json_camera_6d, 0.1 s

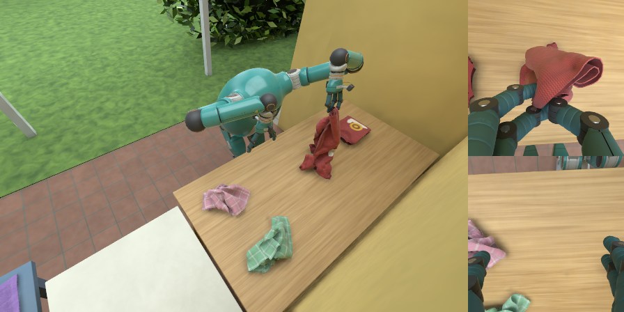R 131 -62 1052, -2 65 76, 80 -44 40, 126, tips 0 -75 146, 12 74 147, -12 74 147. L 466 -217 1050, 8 87 49, -82 34 -47, 0, tips 0 -1 142, 12 -14 146, -12 7 141. Base. Camera 1763, 2 -65 -76
{"right": {"position": [0.131, -0.062, 1.052], "rotation": [-0.596, -0.620, 0.510, 0.803, -0.444, 0.399], "gripper": 0.126, "thumb": [0.000, -0.075, 0.146], "index": [0.012, 0.074, 0.147], "middle": [-0.012, 0.074, 0.147]}, "left": {"position": [0.466, -0.217, 1.050], "rotation": [0.572, 0.367, -0.734, -0.817, 0.341, -0.466], "gripper": 0.000, "thumb": [0.000, -0.001, 0.142], "index": [0.012, -0.014, 0.146], "middle": [-0.012, 0.007, 0.141]}, "base": [0.000, 0.000, 0.000]}

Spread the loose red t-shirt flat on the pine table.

{"right": {"position": [0.131, -0.062, 1.052], "rotation": [-0.596, -0.620, 0.510, 0.803, -0.444, 0.398], "gripper": 0.126, "thumb": [0.000, -0.075, 0.146], "index": [0.012, 0.074, 0.147], "middle": [-0.012, 0.074, 0.147]}, "left": {"position": [0.475, -0.228, 1.027], "rotation": [0.570, 0.322, -0.756, -0.817, 0.321, -0.479], "gripper": 0.000, "thumb": [0.000, -0.025, 0.125], "index": [0.012, 0.011, 0.134], "middle": [-0.012, 0.018, 0.133]}, "base": [0.000, 0.000, 0.000]}
